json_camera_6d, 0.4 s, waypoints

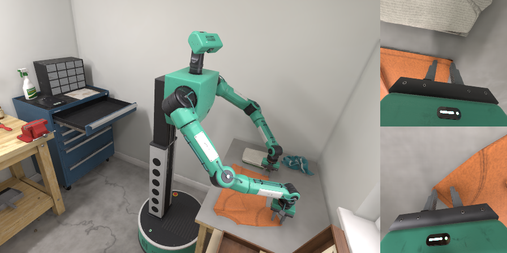R 477 513 1102, -11 88 47, -91 -28 31, 34. L 542 344 1431, -11 88 47, 91 28 -31, 33. Base. Camera 1740, 10 -88 -47
{"right": {"position": [0.477, 0.513, 1.102], "rotation": [-0.401, 0.393, -0.828, -0.910, -0.276, 0.310], "gripper": 0.034}, "left": {"position": [0.542, 0.344, 1.431], "rotation": [0.404, -0.393, 0.826, 0.908, 0.278, -0.312], "gripper": 0.033}, "base": [0.000, 0.000, 0.000]}

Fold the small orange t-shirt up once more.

{"right": {"position": [0.476, 0.520, 1.106], "rotation": [-0.400, 0.393, -0.828, -0.910, -0.275, 0.310], "gripper": 0.034}, "left": {"position": [0.541, 0.351, 1.434], "rotation": [0.400, -0.398, 0.826, 0.910, 0.281, -0.306], "gripper": 0.033}, "base": [0.000, 0.000, 0.000]}
